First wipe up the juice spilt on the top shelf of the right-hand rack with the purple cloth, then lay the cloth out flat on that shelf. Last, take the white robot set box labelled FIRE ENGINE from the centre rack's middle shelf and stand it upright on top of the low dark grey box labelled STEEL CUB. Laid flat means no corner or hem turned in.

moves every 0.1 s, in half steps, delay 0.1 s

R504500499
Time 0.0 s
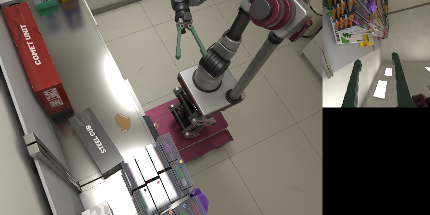C566 R559751414518508402598511519096e634734494

R501496489502498506500
R496498465508496514496
R490500442512494521500
R489502425515492526500
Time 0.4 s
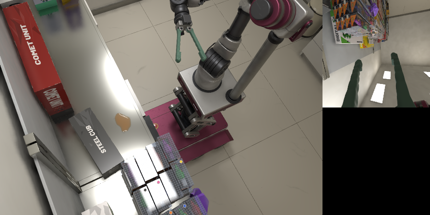C566 R557751407520515403596518522092e631732492

R493504417518490529500
R496506414518488529495
R499510414519488528500
R502514415519486528497
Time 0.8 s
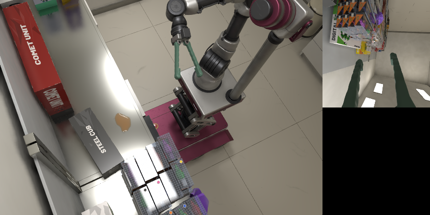C566 R555752388523534409587534535087e623728484

R505514415518484526500
R509516414518482526497
R513520416518482524500
R517524418518482524497
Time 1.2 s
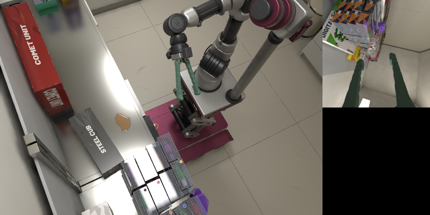C566 R555756370527552419574543552081e614724474

R522526417518480524500
R524528417518480524497
R527532421518480524500
R531536423516478523496
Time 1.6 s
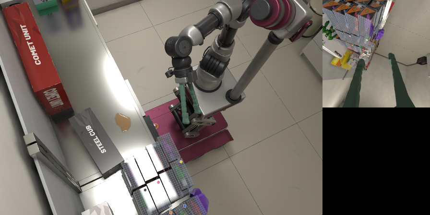C566 R559763352527568432556546569075e605723460

R536540423516478523500
R538542425516478523496
R543544428516476523500
R544546433513476523496
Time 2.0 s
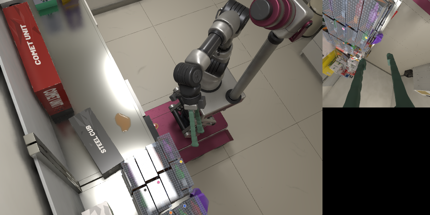C566 R566772335525581447534544583067e599724445

R545550437511476524500
R547554440511476524495
R548556445508474524500
R546558451505474526496
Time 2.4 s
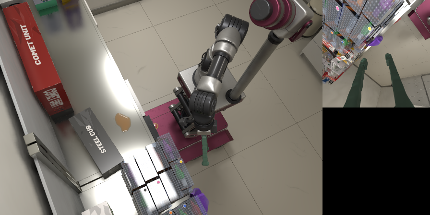C566 R575784321519589459510540591058e598727431

R542556462503474526500
R539556472500472526495
R534556481497472525500
R530554489495474526495
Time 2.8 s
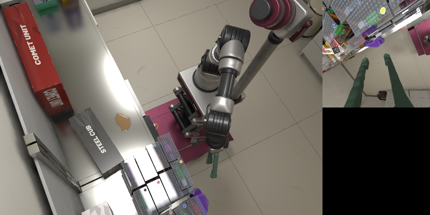C566 R583797314509592463483539591049e600729424

R525550496495476526500
R521550501495476526500
R518552506495476529500
R515550509496478531500
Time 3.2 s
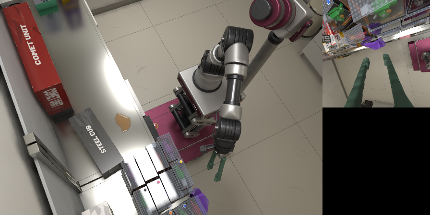C566 R586808313498592460459535584044e603729425

R513550510496480531500
R509552511497482532500
R505556506500484533500
R504562502503486533500
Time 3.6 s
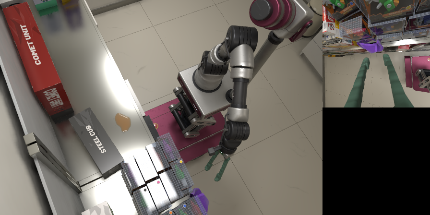C566 R588820315482589457440524576044e608729425

R503558495504490525500
R502550486504494515500
R499530488501498507500
R502512496
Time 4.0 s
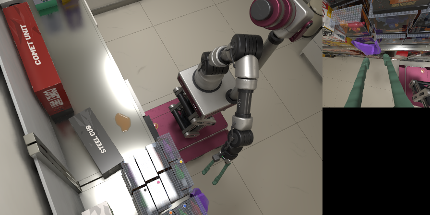C566 R587830312473587458434515573044e612732418

hold
hold
hold
hold
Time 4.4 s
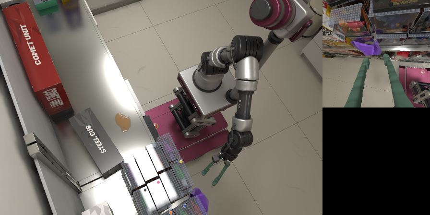C566 R587831312473586458434515573044e612732418

hold
R507498505
R508500504
hold
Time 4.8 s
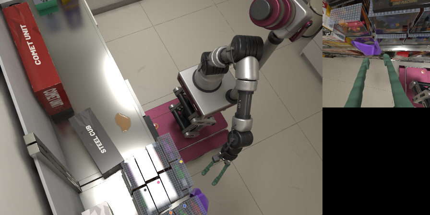C566 R587830312473586458434515573044e612732418

hold
hold
R492516493
R479536483
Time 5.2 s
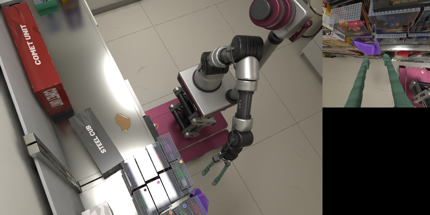C566 R587832312473586458434515573044e612732417

R470550475
R471552472
R473550475
R474548477
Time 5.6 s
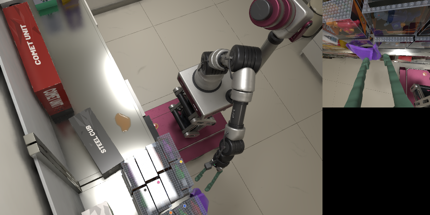C566 R580843306473587458434515573044e610737407

R481542479
R486536483
R489532486
R492526486
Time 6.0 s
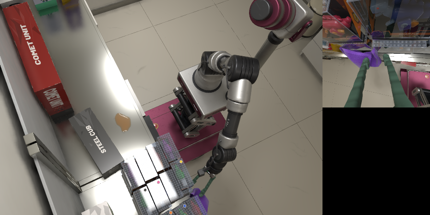C566 R575851301473587458434515573044e609742400

R497516492
hold
R505500503
R505500503501500502460
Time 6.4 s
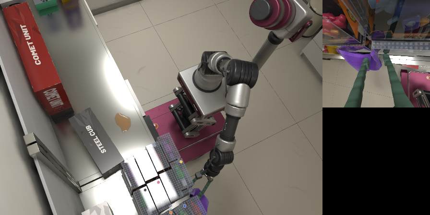C566 R574853300473587458434515573044e609743398

R504500502501500502460
R504500502500500500460
hold
hold
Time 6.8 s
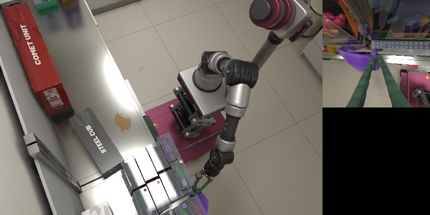C566 R574853300473587458434515574002e609743398

hold
hold
hold
R514478512
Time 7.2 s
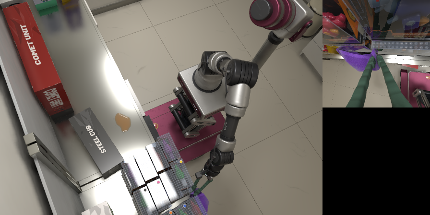C566 R574853300473587458434515574002e609743398

R526458523
R533446533501498502500
R531444539503494500500
R525446549506484498500
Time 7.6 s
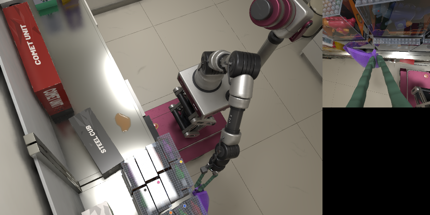C566 R580841307474587458431514571002e610737407

R518448562510474497500
R511450573513468497500
R506450576513466497500
R496450582513470497500
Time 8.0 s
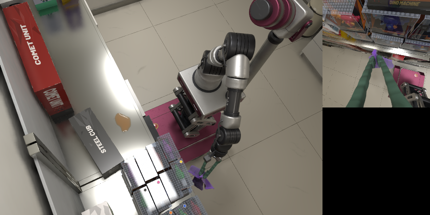C566 R582832321484590460418511557002e603729424

R485448588513476497500
R471446589510484497500
R461448586509492498500
R453450583506500498500
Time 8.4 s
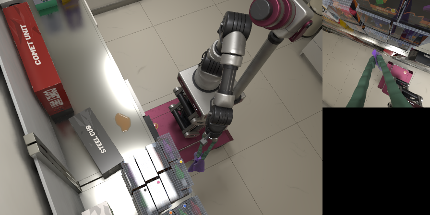C566 R576821340490593464412508546002e603724443

R449452581506506498500
R444450582506508501500
R444450582506508501500
R444450582506506501500
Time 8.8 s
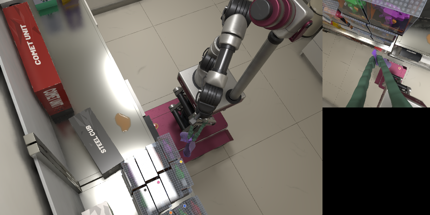C566 R564811357489594468414508551002e607723457

R443450580504508499500
R436446568504510502500
R430442550504512502500
R420442522504514502500
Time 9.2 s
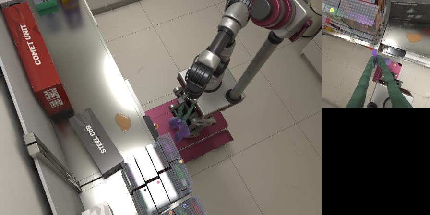C566 R550799372487595470418506557002e611723464

R414442494501518504500
R412446472501520507500
R417452458501520507500
R427464455499518506500
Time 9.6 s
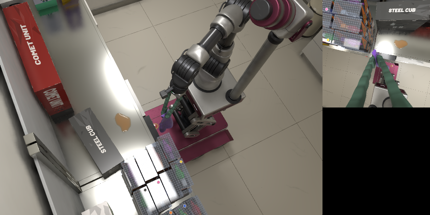C566 R531788367481595474426504567002e603723453

R436478456498518507500
R442488462498516507500
R448498462498514507500e442522416
R449504461499514506500
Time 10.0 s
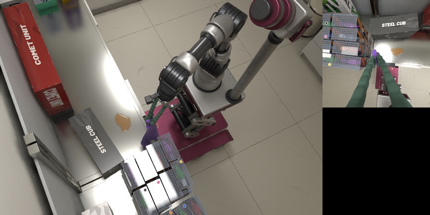C566 R517785359475594476435502576002e594725442

R454506460499514506500
R457506468499512506500
R466504476498510504500
R483502488
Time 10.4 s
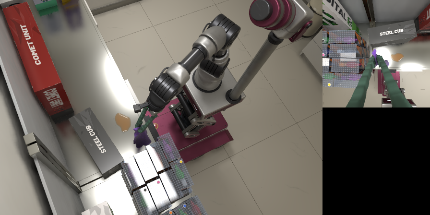C566 R507786351470593479441500581002e588729432

hold
hold
hold
hold
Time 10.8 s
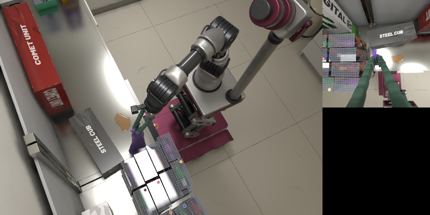C566 R506786351470593478442500581002e588729431

hold
R504498499
hold
hold
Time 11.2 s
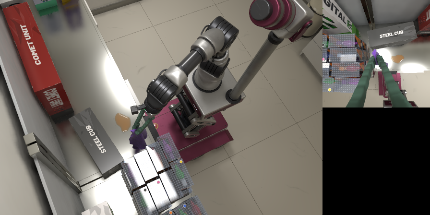C566 R506786350470593478442500581002e588729431

hold
hold
hold
hold
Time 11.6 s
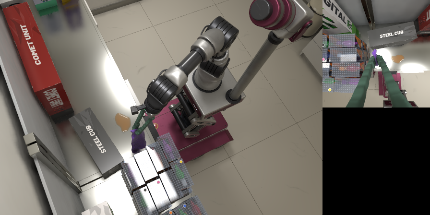C566 R506786350470593478442500581002e588729431

hold
hold
hold
hold
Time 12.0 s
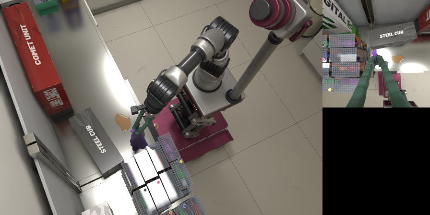C566 R506786350470593478442500581002e588729431

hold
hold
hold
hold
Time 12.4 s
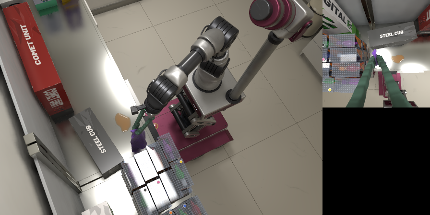C566 R506786350470593478442500581002e588729431

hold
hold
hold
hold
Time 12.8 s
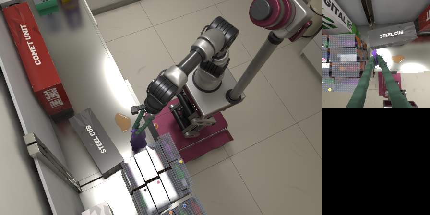C566 R506786350470593478442500581002e588729431

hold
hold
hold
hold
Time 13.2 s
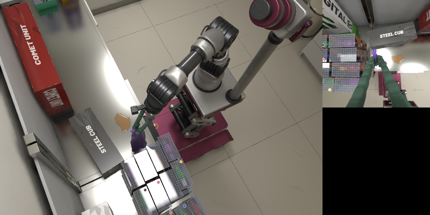C566 R506786350470593478442500581002e588729431

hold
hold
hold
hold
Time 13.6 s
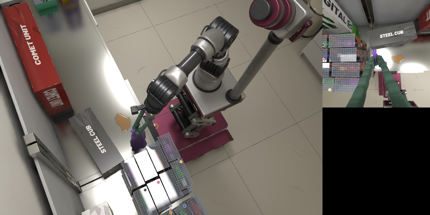C566 R506786350470593478442500581002e588729431

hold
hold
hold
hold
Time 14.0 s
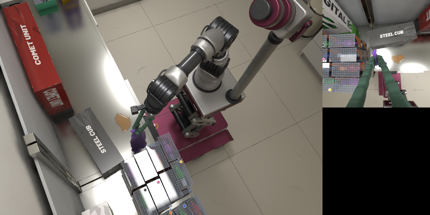C566 R506786350470593478442500581002e588729431

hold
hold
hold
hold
